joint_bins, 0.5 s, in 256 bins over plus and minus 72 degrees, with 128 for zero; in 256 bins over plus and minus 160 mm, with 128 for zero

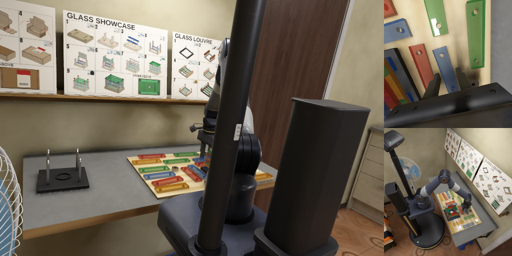R joints 28 48 84 0 47 59, 486 -227 25, 1 0 -100, 100 5 1, 40. Torso joints 527. Base. Camera -428 488 463, 80 -54 -26, -52 -84 14

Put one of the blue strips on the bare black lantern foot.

128 128 128 128 128 128 43 128 128 128 128
